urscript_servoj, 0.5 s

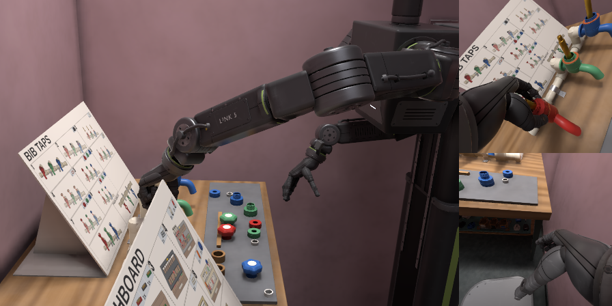R joints -54 2 10 136 24 -55 30, 207 -198 -25, -3 54 -84, 84 -44 -31, 81, tips 13 -10 103, 18 89 104, 3 90 105, -11 90 102, -24 88 86. L joints 97 38 -123 85 85 -28 21, 611 169 122, -2 1 -100, -85 52 2, 28, tips 14 -19 104, 21 -59 105, 4 -59 104, -8 -35 48, -18 -35 44. Torso joints 758. Camera 573 1100 570, -10 -94 -33, -99 10 3
servoj([-0.9425, 0.0422, 0.1726, 2.3737, 0.4201, -0.9593, 0.5318]) # right
rq_move(0) # right
set_thumb([0.013, -0.010, 0.103]) # right
set_index([0.018, 0.089, 0.104]) # right
set_middle([0.003, 0.090, 0.105]) # right
set_ring([-0.011, 0.090, 0.102]) # right
set_little([-0.024, 0.088, 0.086]) # right
servoj([1.6920, 0.6710, -2.1468, 1.4773, 1.4857, -0.4822, 0.3684]) # left
rq_move(168) # left
set_thumb([0.014, -0.019, 0.104]) # left
set_index([0.021, -0.059, 0.105]) # left
set_middle([0.004, -0.059, 0.104]) # left
set_ring([-0.008, -0.035, 0.048]) # left
set_little([-0.018, -0.035, 0.044]) # left
set_torso([0.758])

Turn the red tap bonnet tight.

servoj([-0.9396, 0.0418, 0.1721, 2.3732, 0.4183, -0.9623, 0.5329]) # right
servoj([1.3846, 0.4930, -1.6307, 0.8202, 2.2041, -1.2046, -1.4480]) # left
rq_move(215) # left
set_thumb([0.015, -0.048, 0.093]) # left
set_index([0.018, -0.043, 0.101]) # left
set_middle([0.004, -0.048, 0.100]) # left
set_ring([-0.008, -0.036, 0.047]) # left
set_little([-0.018, -0.034, 0.044]) # left
